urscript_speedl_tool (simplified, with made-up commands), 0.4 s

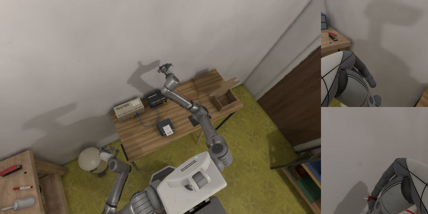R 40 1040 817, -65 56 52, 63 0 78, 0, tips 17 38 123, 19 58 123, 7 49 67, -11 47 60. L -337 1321 298, 3 73 68, 100 -1 -3, 7, tips 17 -33 122, 18 -68 124, 7 -46 80, -11 -43 71. Base. Camera 1521, 3 90 43, 100 -4 0

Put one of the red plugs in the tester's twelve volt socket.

right: speedl(in_tool([0.001, -0.003, 0.000, 0.00, 0.00, 0.00]), a=5)
right: rq_move(255)
right: set_thumb([0.000, 0.000, 0.000])
right: set_index([0.000, 0.000, 0.000])
right: set_middle([0.000, 0.000, 0.000])
right: set_ring([0.000, 0.000, 0.000])
left: speedl(in_tool([-0.001, -0.002, 0.000, 0.00, 0.00, 0.00]), a=5)
left: rq_move(237)
left: set_thumb([0.000, 0.000, 0.000])
left: set_index([0.000, 0.000, 0.000])
left: set_middle([0.000, 0.000, 0.000])
left: set_ring([0.000, 0.000, 0.000])
set_base([-0.050, 0.253, 0.369])
